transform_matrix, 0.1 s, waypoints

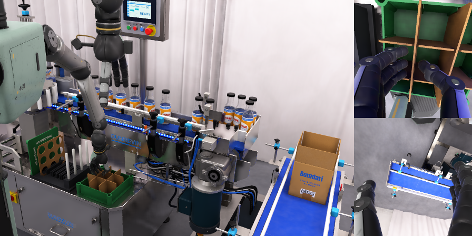R 446 -190 840, 0 0 -100, 0 100 0, 126, tips 0 -75 145, 23 74 147, 0 74 147, -23 74 147. L 184 543 99, -6 18 -98, 92 -37 -12, 17, tips 0 18 144, 23 -17 147, 0 -16 146, -23 -17 146. Base. Camera 660 -1035 1146, -4 91 -40, 100 6 4
right matrix: -1.000 0.000 0.001 0.446 0.000 1.000 0.004 -0.190 -0.001 0.004 -1.000 0.840; gripper: 0.126; thumb: 0.000 -0.075 0.145; index: 0.023 0.074 0.147; middle: 0.000 0.074 0.147; ring: -0.023 0.074 0.147
left matrix: 0.387 0.920 -0.061 0.184 0.911 -0.371 0.179 0.543 0.142 -0.125 -0.982 0.099; gripper: 0.017; thumb: 0.000 0.018 0.144; index: 0.023 -0.017 0.147; middle: 0.000 -0.016 0.146; ring: -0.023 -0.017 0.146
base: 0.000 0.000 0.000

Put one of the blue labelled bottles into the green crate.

right matrix: -1.000 0.000 0.002 0.446 0.000 1.000 0.005 -0.190 -0.002 0.005 -1.000 0.840
left matrix: 0.378 0.924 -0.062 0.188 0.915 -0.362 0.180 0.544 0.144 -0.124 -0.982 0.163; gripper: 0.046; thumb: 0.000 0.034 0.144; index: 0.023 -0.032 0.147; middle: 0.000 -0.032 0.146; ring: -0.023 -0.032 0.147
base: 0.000 0.000 -0.001
